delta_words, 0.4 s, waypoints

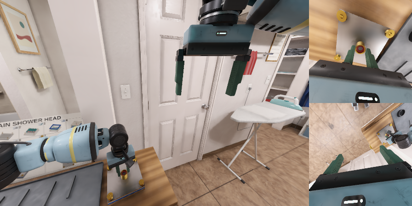R 117 59 236, 0 100 0, -100 0 3, 110. L -147 478 337, 0 100 0, -89 0 -47, 31. Base. Camera 546, 0 36 93, 100 0 0

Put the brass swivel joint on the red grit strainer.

R up 1 tipaway 0 L left 4 up 13 near 1 ccw 1 close 1 B500500500
